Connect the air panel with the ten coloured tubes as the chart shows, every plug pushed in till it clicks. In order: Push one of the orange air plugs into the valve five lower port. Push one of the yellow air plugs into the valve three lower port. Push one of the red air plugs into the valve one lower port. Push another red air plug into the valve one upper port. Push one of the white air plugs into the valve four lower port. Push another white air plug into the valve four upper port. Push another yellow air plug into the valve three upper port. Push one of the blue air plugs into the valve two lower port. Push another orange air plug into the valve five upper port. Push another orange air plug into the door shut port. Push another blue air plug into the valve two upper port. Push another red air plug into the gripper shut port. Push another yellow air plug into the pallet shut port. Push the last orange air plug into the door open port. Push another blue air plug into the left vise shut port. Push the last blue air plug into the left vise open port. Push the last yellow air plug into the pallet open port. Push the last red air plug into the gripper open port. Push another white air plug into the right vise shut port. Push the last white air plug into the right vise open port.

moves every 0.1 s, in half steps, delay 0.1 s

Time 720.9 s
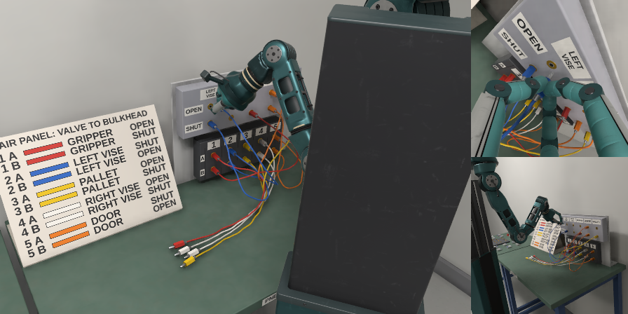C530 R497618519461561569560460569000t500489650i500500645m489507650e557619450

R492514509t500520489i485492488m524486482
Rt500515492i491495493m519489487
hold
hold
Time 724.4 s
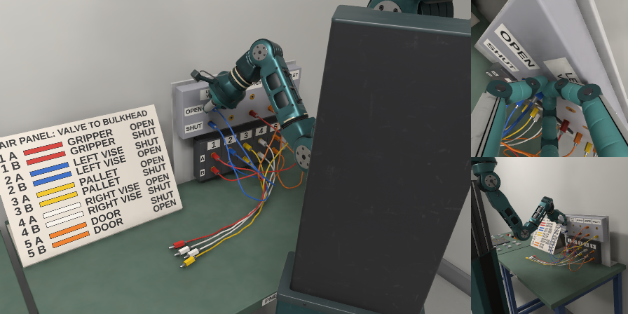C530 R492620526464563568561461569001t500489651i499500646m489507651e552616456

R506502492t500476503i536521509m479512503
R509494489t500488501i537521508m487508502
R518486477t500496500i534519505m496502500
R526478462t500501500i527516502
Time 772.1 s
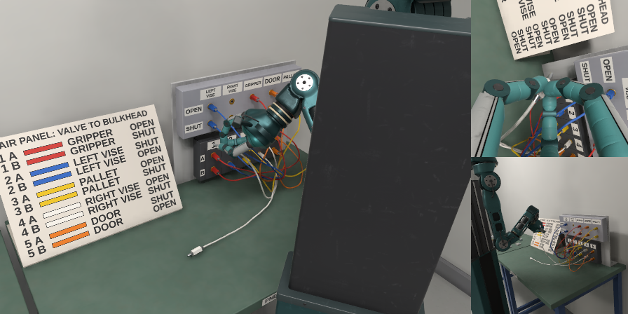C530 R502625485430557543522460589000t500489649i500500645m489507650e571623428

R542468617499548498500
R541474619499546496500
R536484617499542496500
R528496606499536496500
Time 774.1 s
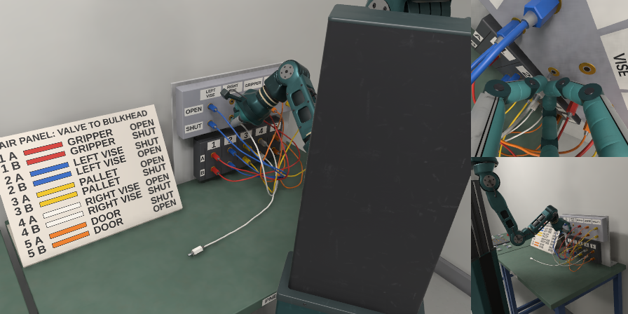C530 R509633532463562569561460568000t500488650i500500646m489507651e563620449

R491500511
hold
Rt500516491i489494491m520488486
Rt500518489i486492488m523487483
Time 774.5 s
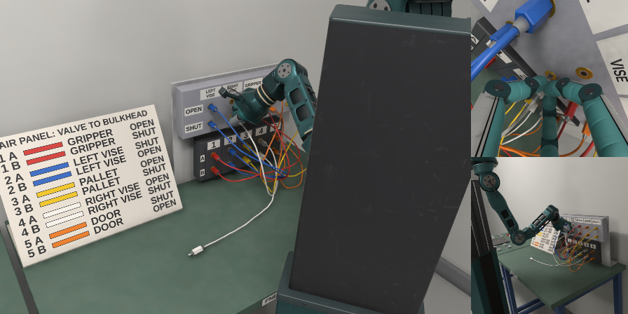C530 R508633534463562570562460568000t500488650i500500646m488507651e562620451

Rt500516491i489494491m520488486
R497500503t500520488i484491486m524486481
R496500506t500522486i482489483m527484478
R492500509
R489500512
R488502514
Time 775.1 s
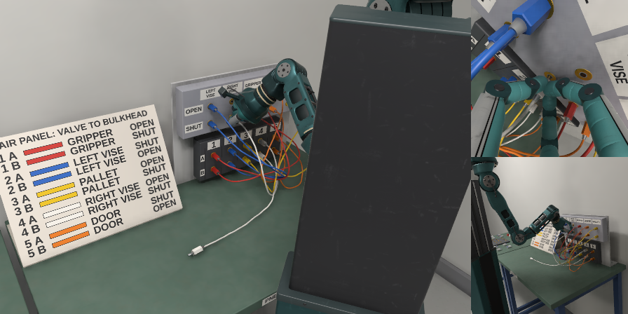C530 R508633534463562570562460568000t500489650i500500646m489507651e562620451

R488500514
R487500517
R485502518
R483502520
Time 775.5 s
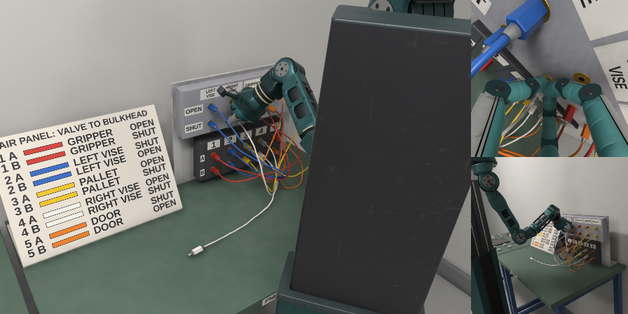C530 R507633536463562569562461568000t500489650i499500645m488507651e561619453

R483502520
R483502520
R483504520
hold
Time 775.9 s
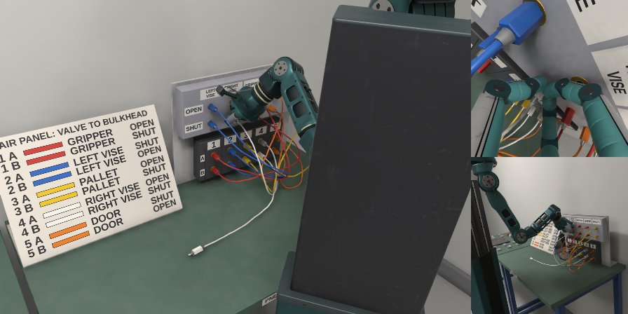C530 R507633537463562569562461568001t500489650i499499645m488507651e560618454

Ri483490485
hold
R485504518t500521487i484491486
R489504512t500512492i494496494m518490486
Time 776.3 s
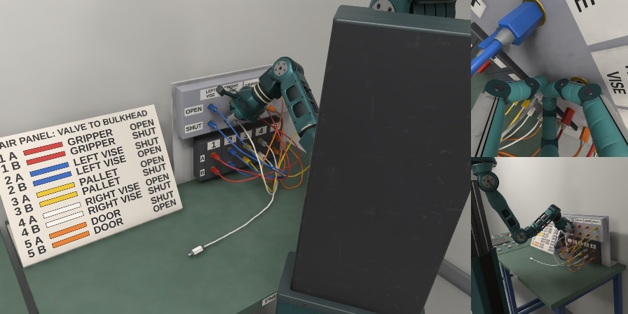C530 R507633537463562569562460568001t500489650i499499645m488507651e560618454

R494504506t500492500i515508505m498501498
R496504501t500478503i530517508m483510502
R499502496t500478504i534519509m480511503
R502498493t500485502i537522509m480512503
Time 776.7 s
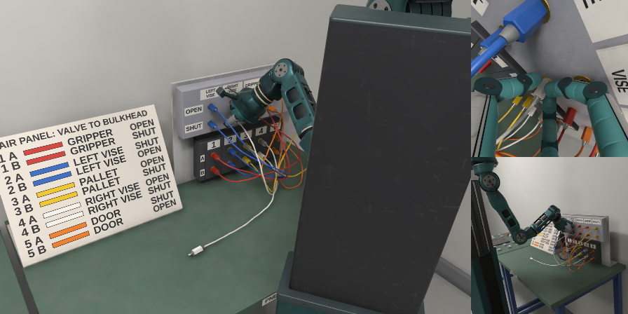C530 R507634536463562569562461568019t500474652i505503645m480511651e561619453

R506492492i537521507m492505501
R515478482i534519504m499501500
R525462469i528516502
R535452453i521512501
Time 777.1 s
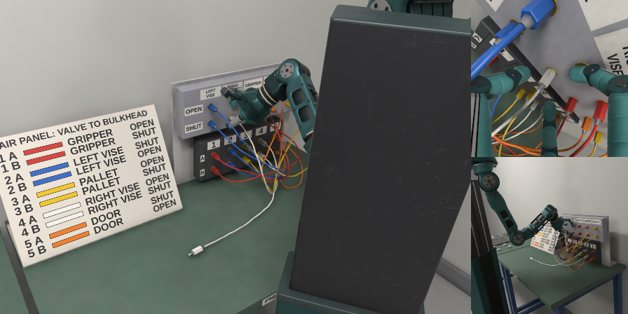C530 R510630531463561570562460568059t500465653i536521652m468518653e563620450

R541450438501500502500i507504501
R533456426502488506500i488493501
R516466419504474507500i482490500
R492482418508460510500i485491499
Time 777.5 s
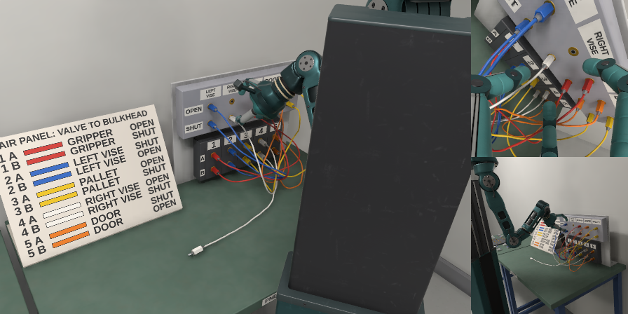C530 R516621518457559568559461571063t500465653i542524653m469518653e566622444

R476494420510452511500i492495499
R468500420511450515500
R468502420514452517500i498499500
R469510418513454515500
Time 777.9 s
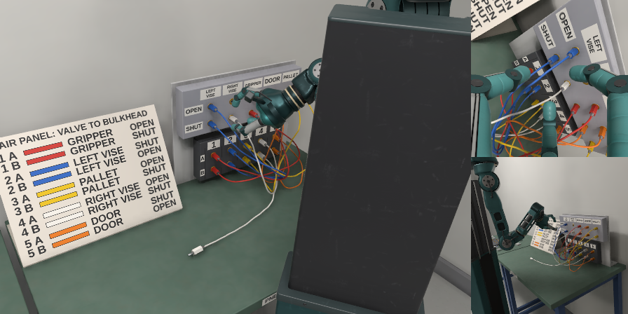C530 R510619501432549554537459584055t500465653i531518652m469518653e569623434

R471524417513454513500
R472546421515452508500
R471566425518450503500
R473584429518448498500
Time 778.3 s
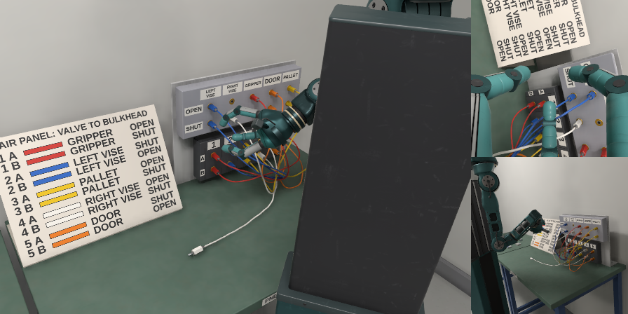C530 R503626483414539532511451587054t500465653i530517652m469518653e572623424

R475596430518444496500
R476602432519438494500
R476602432517436494500
R478598438513436494500
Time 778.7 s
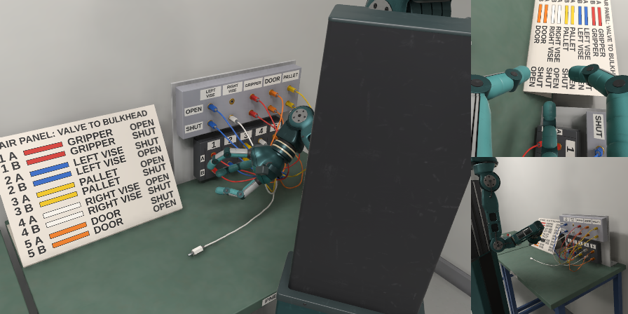C530 R497646467408539499474440576054t500465653i530517652m469518653e574623422

R479592448506440492500
R481584466500452487500
R486576482494466483500
R489568491491478480500
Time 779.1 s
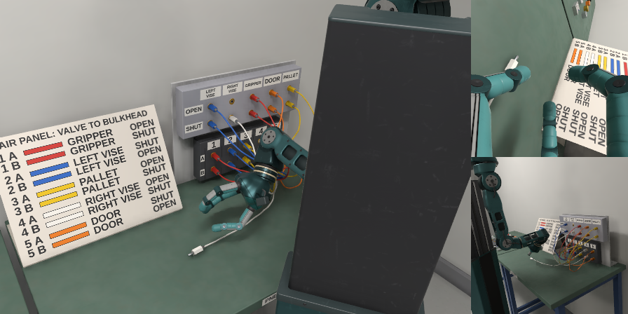C530 R493665457417544466444441558054t500465653i530517652m469518653e569623431

R492558494491484478500
R495534497495490485500
hold
R500500500
